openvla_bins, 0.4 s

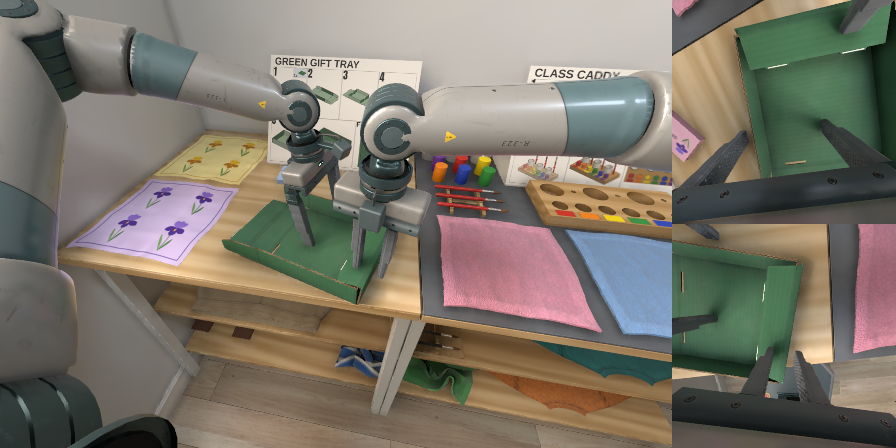R 61 72 505, -2 73 68, 90 31 -31, 35. L -27 -9 649, 15 74 66, -46 64 -61, 126. Base. Head 20 42. Camera 450, 0 -74 -67

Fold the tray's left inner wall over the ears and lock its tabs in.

131 130 127 128 128 128 63 128 128 128 128 128 128 254 128 128 128 128 128
